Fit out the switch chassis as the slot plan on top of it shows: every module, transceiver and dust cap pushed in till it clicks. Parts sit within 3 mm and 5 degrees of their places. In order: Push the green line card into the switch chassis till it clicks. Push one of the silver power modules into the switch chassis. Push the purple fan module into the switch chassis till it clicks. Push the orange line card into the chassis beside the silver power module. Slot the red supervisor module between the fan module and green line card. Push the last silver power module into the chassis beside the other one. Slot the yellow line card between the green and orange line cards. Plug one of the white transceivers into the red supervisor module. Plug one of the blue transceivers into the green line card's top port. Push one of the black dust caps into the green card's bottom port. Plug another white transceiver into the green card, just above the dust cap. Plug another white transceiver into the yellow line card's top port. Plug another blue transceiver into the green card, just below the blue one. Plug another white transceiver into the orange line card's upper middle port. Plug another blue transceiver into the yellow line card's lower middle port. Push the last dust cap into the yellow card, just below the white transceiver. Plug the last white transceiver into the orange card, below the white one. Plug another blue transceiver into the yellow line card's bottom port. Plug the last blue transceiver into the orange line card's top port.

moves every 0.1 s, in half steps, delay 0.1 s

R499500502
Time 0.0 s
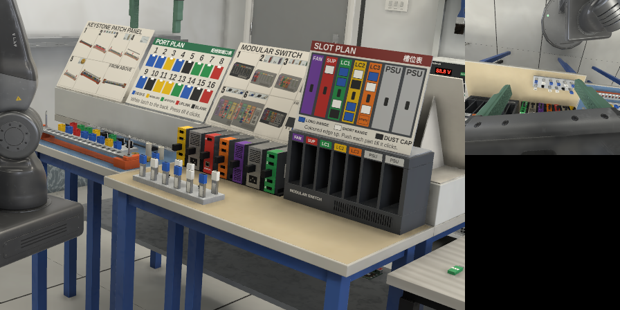C514 R456530672500600500413500550110e365488672

B499496500
B498486500
B496473500
B494460500
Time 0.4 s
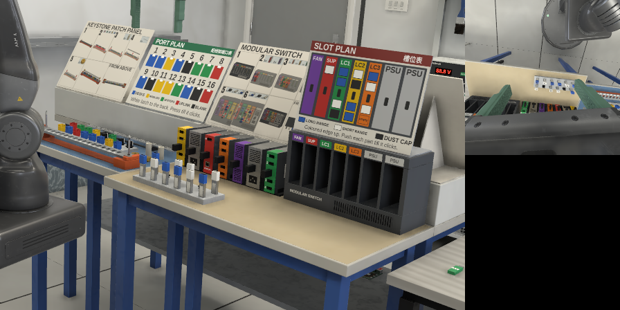C514 R458530670500600500413500550110e367488670

B492449500
B490442500
B490438500
B490438500
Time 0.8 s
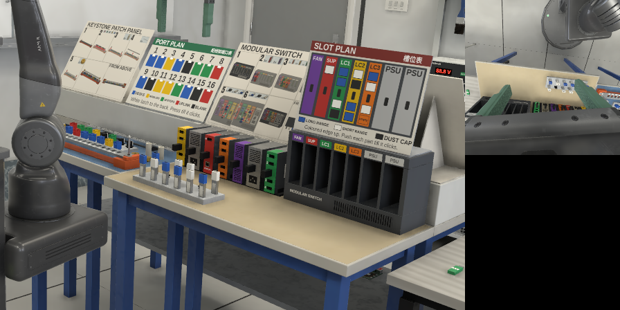C514 R476530656500600500413500550110e383488657

B491441499
B492448499
B493457500
B495469500
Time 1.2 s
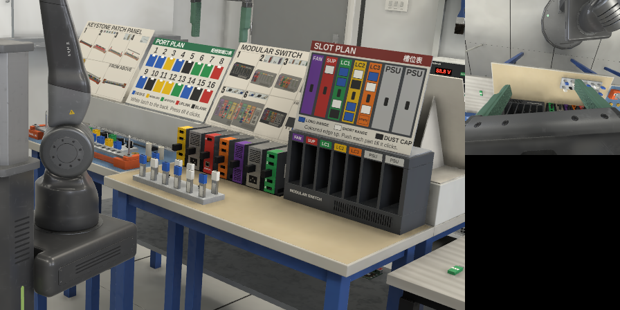C514 R496531640500600500413500550110e403488641

B497482500
hold
hold
hold
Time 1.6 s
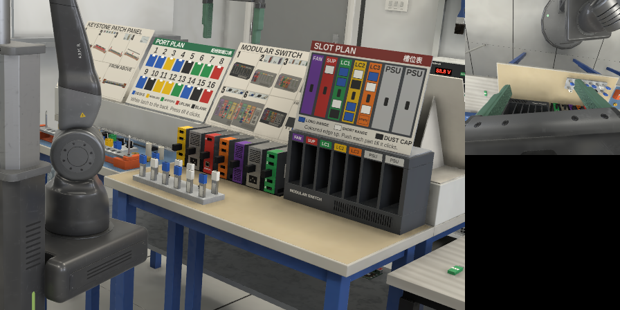C514 R500530636500600500413500550110e409488635

hold
hold
hold
hold
R499502502
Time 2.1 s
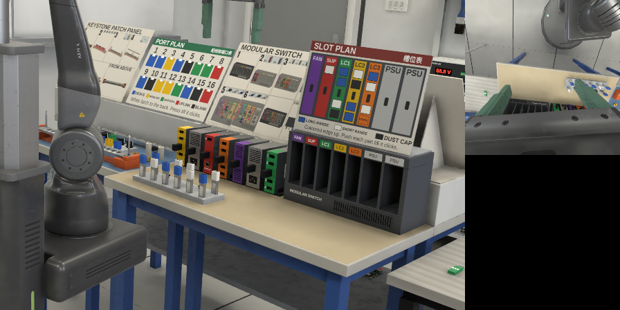C514 R500530636500600500413500550110e409488636

R499512502e500512500
R499526502e500528500
R499540502e500540500
R500550500e498542499
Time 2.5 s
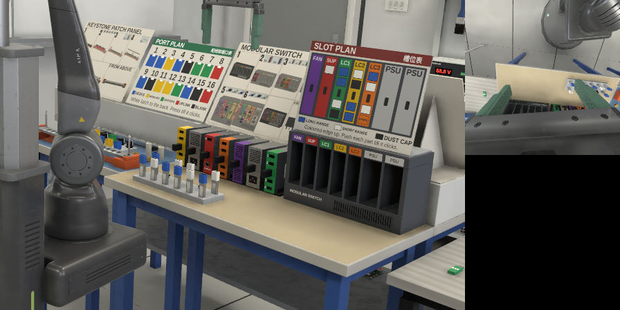C514 R500534636500600500413500550110e409491636

R500552500e498542499
R497544501e500542500
R499542502e500542500
R499540502e500542500
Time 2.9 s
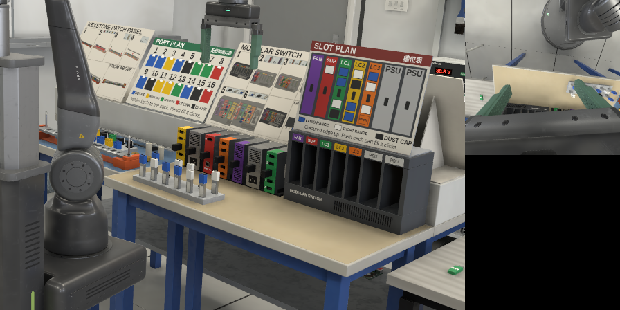C514 R500545636500600500413500550110e409500636

R499540502e500542500
R499538502e500542500
R500540500e500542500
R500542500e500542500
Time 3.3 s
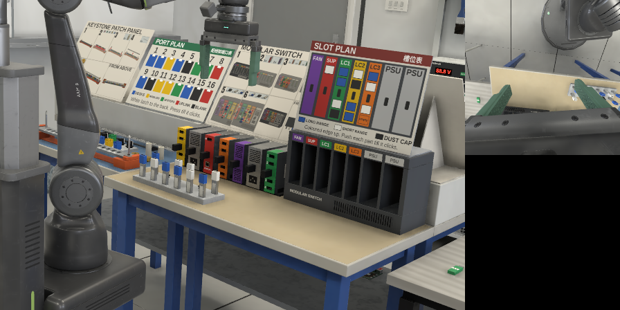C514 R500554636500600500413500550110e409509636

R499536502e502542501
R499522502e502536501
hold
hold
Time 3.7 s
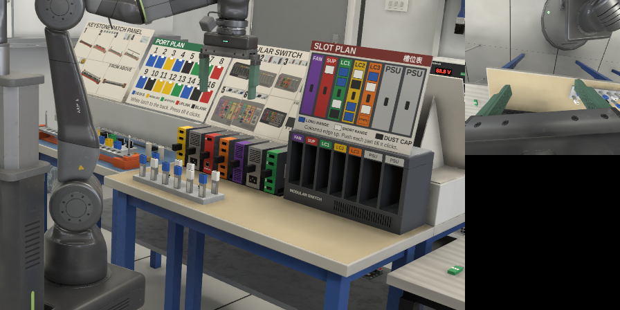C514 R500560636500600500413500550110e409518636

hold
hold
hold
R506518523504502498460
R513536548505504496460
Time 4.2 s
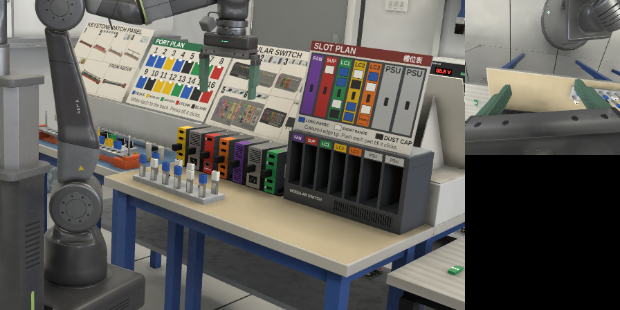C514 R500560636500600500413500550110e409518636

R522552571507504493460
R526560583510506492500
R528564590513506492500
R529566592513506492460
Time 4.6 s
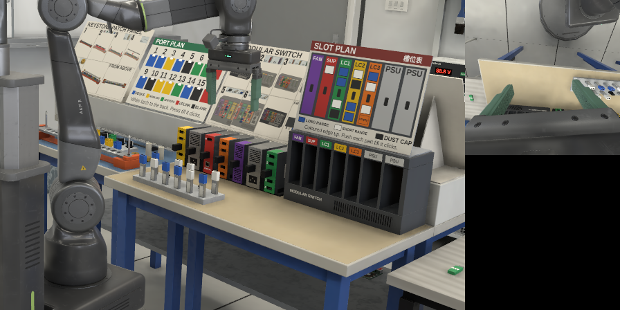C514 R505570649504600505415501553091e411518635

R527566591513506492460
R527566591514506490477
R528564590512506489500
R528566590511508491500
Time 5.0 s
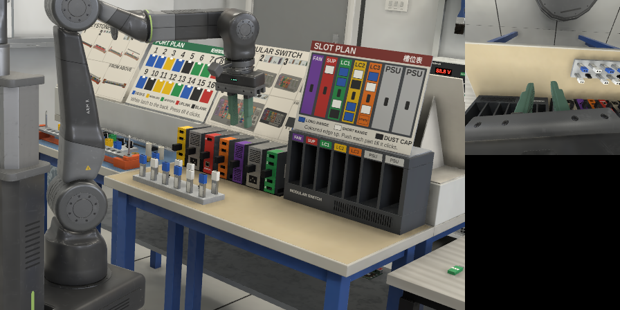C514 R511584669510599514418501557028e416518636

R529566592513508492500
R529564592514506490500
R528564590512506489500
R528564590511506491500
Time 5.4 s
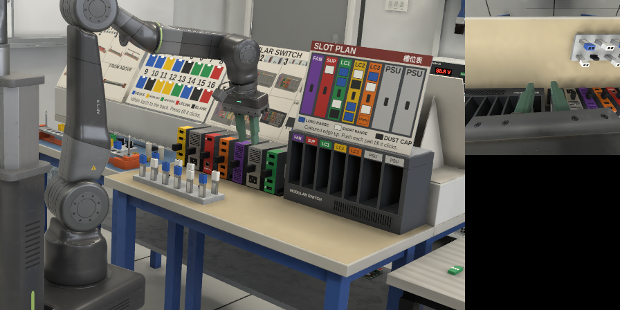C514 R517598688517596521421501561028e424518641

R528566590513506492500
R529564588514506490500
R527558581511506491500
R522550571510506492500
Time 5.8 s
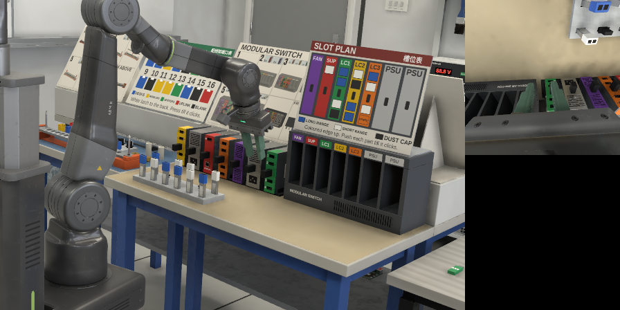C514 R523612707524593528424501565028e434520650

R517538553509504494500
R511526534
R506512516502500497500
R501502506
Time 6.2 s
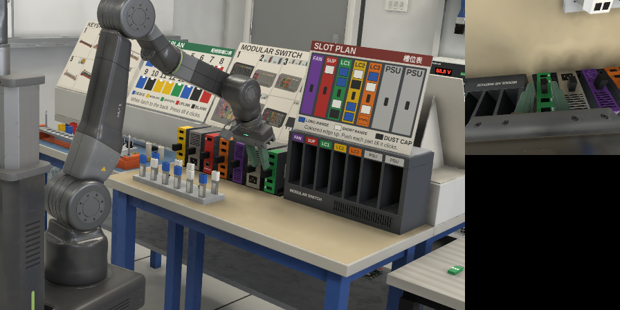C514 R527621719529590532426500567028e441522658

hold
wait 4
R498498499
hold
hold
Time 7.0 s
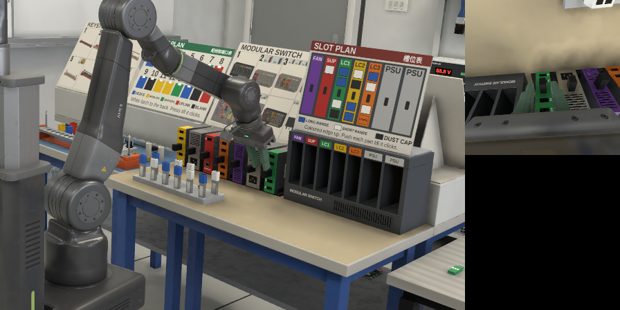C514 R527621720530590532426500567028e441522659

R504518505
R509538511
R513552513502500501500
R514552515
R513544513
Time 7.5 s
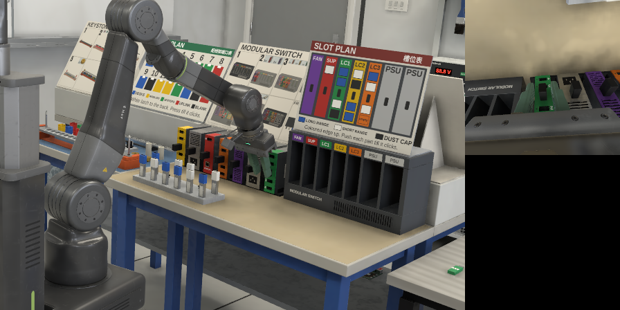C514 R529627721529590532426500567028e446524663

R510532514
R509520511
R508512510
hold
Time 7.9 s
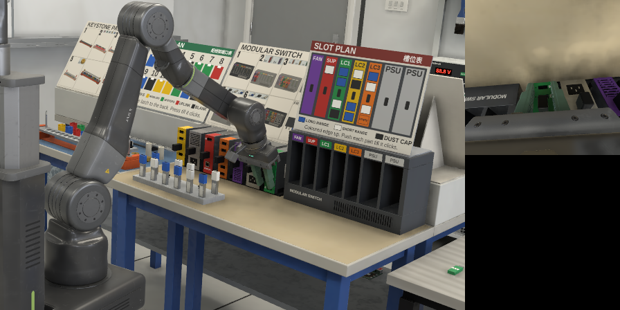C514 R532636725529590533426500567028e451527668

hold
R498498499500502500472
hold
R500498500500500500500
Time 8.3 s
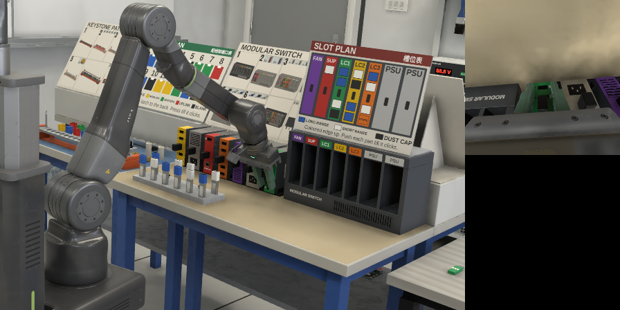C514 R533636725529590533426500567028e452528668

hold
hold
hold
hold
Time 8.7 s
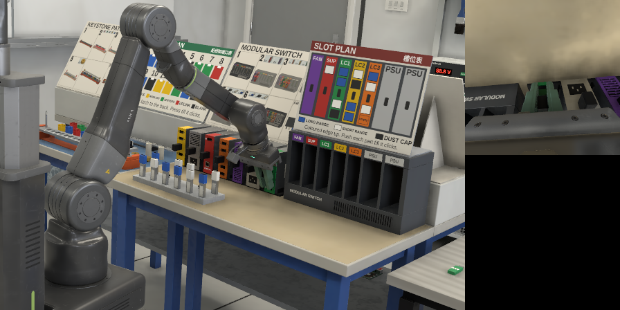C514 R533636726529590532426500567014e452528669

hold
R497476498
R493454495
R489446488
R478456475
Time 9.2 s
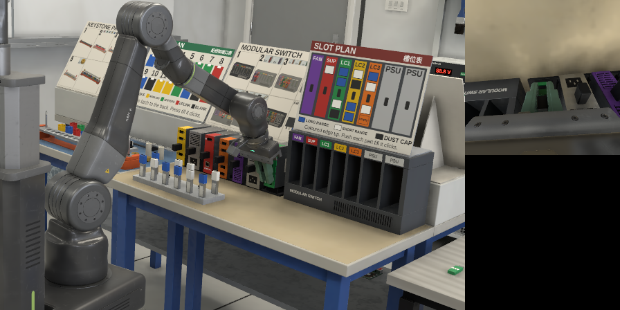C514 R532631725529590532426500567014e450526667

R462474457
R447488442
R443494427
R445496417501500498500
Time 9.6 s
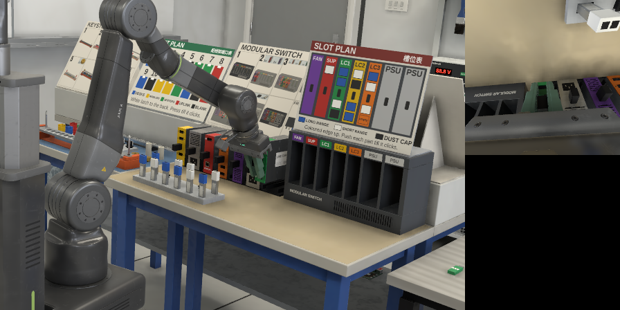C514 R523627715529590532426500567014e442522658

R456496409
R468496405
R489494403
R511494403
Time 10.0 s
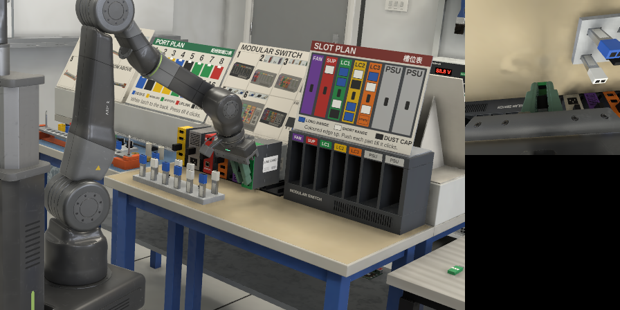C514 R515626696529590533426499567014e431519647

R538496409
R558496419
R572496430
R577496441
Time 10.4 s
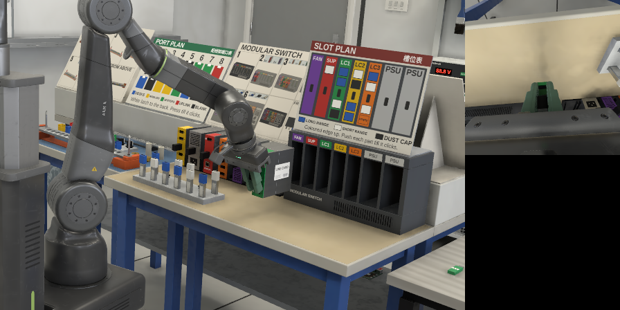C514 R524626677529590533426499567014e431519643

R577496465
R573496489
R555498508
R535496516
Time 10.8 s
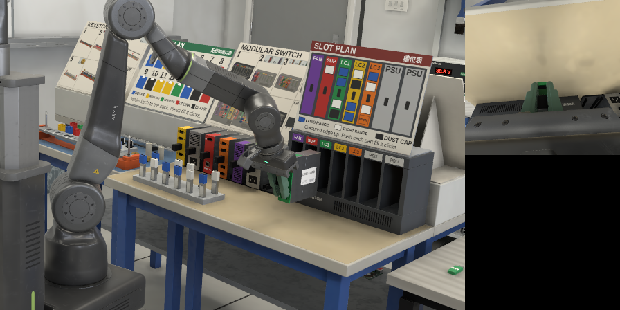C514 R540625671529590532426499567014e444521645

R514496515
R503496507
hold
hold
hold
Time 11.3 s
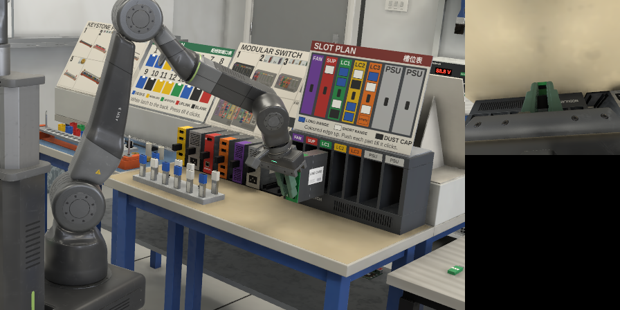C514 R543625673529590532426500567014e448522646

R497496501502500497500
R501496503
R506496509
R510496514
R510496517
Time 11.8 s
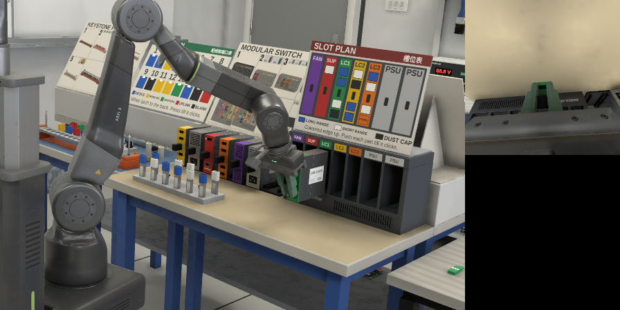C514 R544625674530590533426500567014e448522647

R510496517
R513496516
R515496517
R517498521
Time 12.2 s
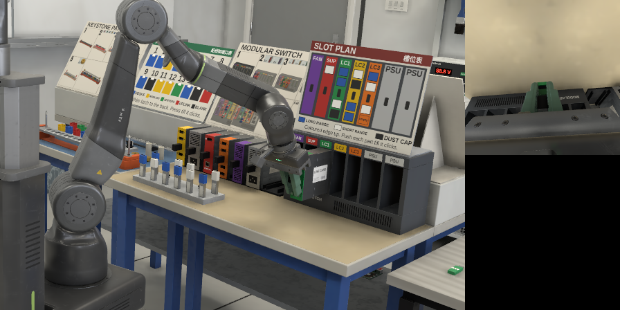C514 R547625678530590533426500567014e451523648

R524498529
R533496537
R541496547
R544496552
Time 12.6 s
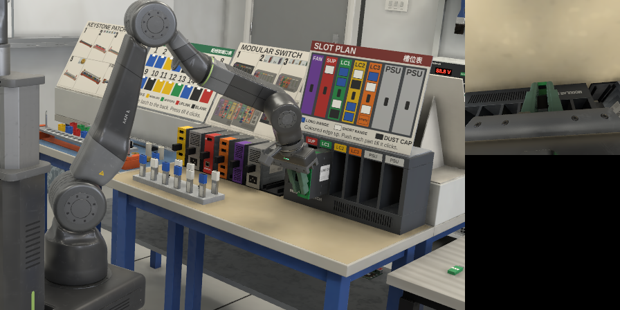C514 R552625684530590533426500567014e456525651

R543496551
R536496544
R527496531
R520496521
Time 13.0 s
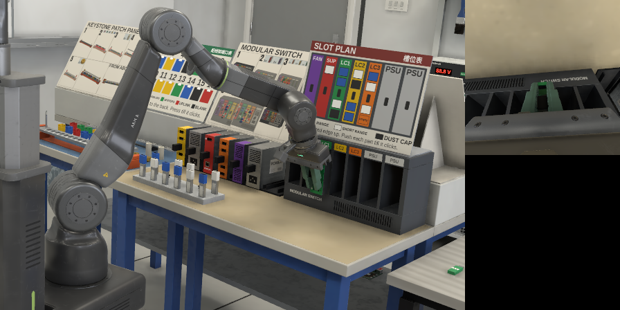C514 R562625694529590532426500567014e464529657

R511496515
R508496513
R508496510
R508496510
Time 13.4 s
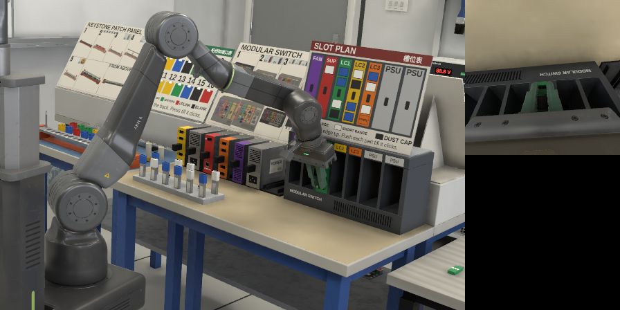C514 R565625697530590533426500567014e466531659

hold
hold
R502496504
R500498500500500500514
hold
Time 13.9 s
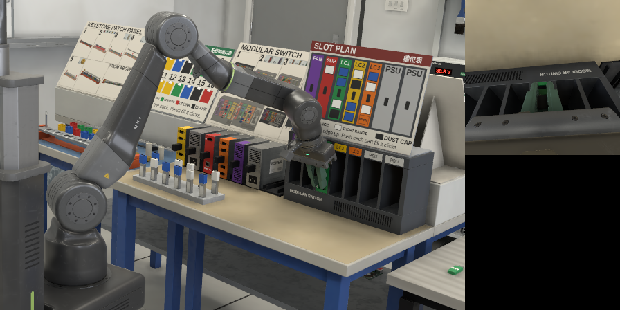C514 R565625697530590532426500567014e466531659

R499498502
hold
R496498499
R482496483
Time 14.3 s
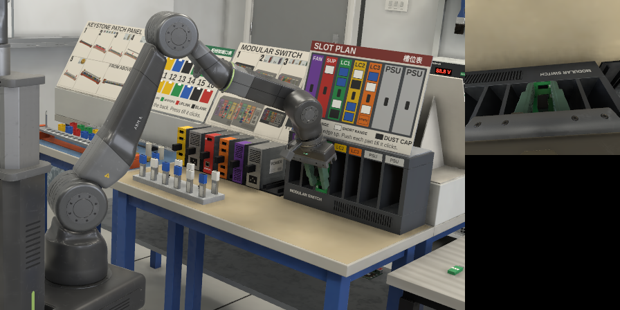C514 R565625697529590532426500567028e466531659

R463494465
R446492456
R436490466
R435492499
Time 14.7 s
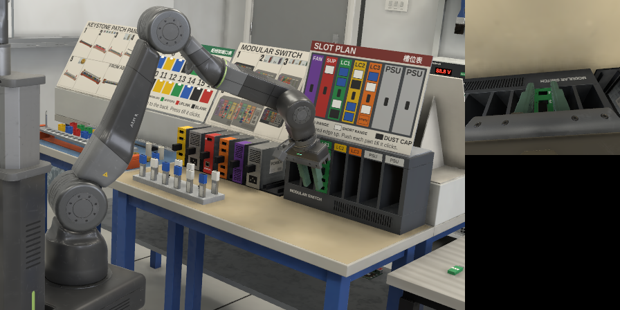C514 R558624692530590533426500567028e461528655

R437492535
R433494563
R429494575
R427494581
